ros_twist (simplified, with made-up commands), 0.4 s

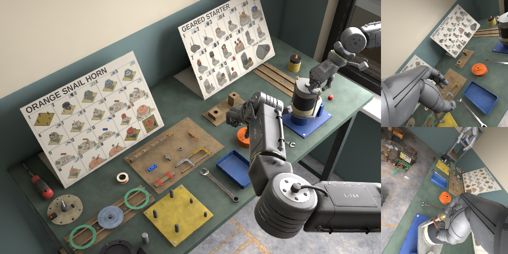R 531 -143 179, 0 -4 -100, 30 95 -4, 10, tips 15 24 91, 14 57 91, 5 36 62, -8 33 53, -18 33 49. L 532 237 272, 0 0 -100, -97 26 0, 37, tips 13 -14 105, 20 -64 105, 6 -64 106, -8 -34 55, -18 -32 50. Base. Camera 23 863 1164, 51 -43 -74, -66 -75 -1

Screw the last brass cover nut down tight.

right_twist: {linear: {x: -0.002, y: 0.005, z: 0.001}, angular: {x: 0.01, y: 0.03, z: 1.22}}
right_gripper: {position: 0.000}
right_thumb: {thumb_x: 0.002, thumb_y: 0.027, thumb_z: -0.010}
right_index: {index_x: 0.006, index_y: -0.025, index_z: -0.009}
right_middle: {middle_x: 0.000, middle_y: 0.000, middle_z: -0.008}
right_ring: {ring_x: 0.000, ring_y: 0.000, ring_z: -0.003}
right_little: {little_x: 0.001, little_y: 0.000, little_z: -0.003}
left_twist: {linear: {x: 0.001, y: 0.000, z: 0.000}, angular: {x: 0.00, y: 0.00, z: 0.00}}
left_gripper: {position: 0.037}
left_thumb: {thumb_x: 0.000, thumb_y: 0.000, thumb_z: 0.000}
left_index: {index_x: 0.000, index_y: 0.000, index_z: 0.000}
left_middle: {middle_x: 0.000, middle_y: 0.000, middle_z: 0.000}
left_ring: {ring_x: 0.000, ring_y: 0.000, ring_z: 0.000}
left_little: {little_x: 0.000, little_y: 0.000, little_z: 0.000}
cmd_vel: {linear: {x: 0.000, y: 0.000}, angular: {z: 0.000}}
